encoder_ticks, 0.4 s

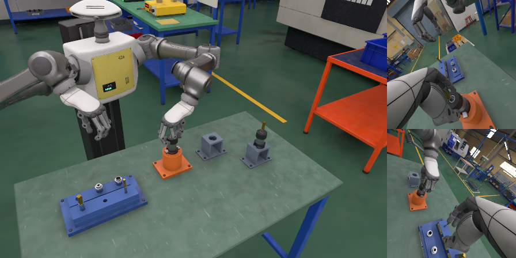R joints 48 84 -12 125 92 -85 31, 547 -348 253, -1 0 -100, 92 39 -1, 30, tips 15 28 134, 25 74 135, 7 74 135, -11 74 131. L joints 92 30 -64 82 110 -68 -27, 642 -107 150, 0 2 -100, 12 99 2, 40, tips 14 -22 134, 27 -78 136, 7 -78 135, -10 -45 63. Torso joints 603. Base. Camera 1235 -666 774, -54 61 -58, 73 68 4
2599,3006,1911,3473,3095,1084,2401,30,15,28,134,25,74,135,7,74,135,-11,74,131,3095,2385,1320,2980,3297,1279,1739,40,14,-22,134,27,-78,136,7,-78,135,-10,-45,63,603,0,0,2048

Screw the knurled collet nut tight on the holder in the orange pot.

2601,3005,1910,3470,3095,1083,2399,30,14,27,133,25,74,135,7,74,135,-11,75,131,3144,2458,1170,3210,2918,1398,2533,48,13,-20,134,26,-83,136,7,-82,135,-10,-44,71,602,0,0,2048
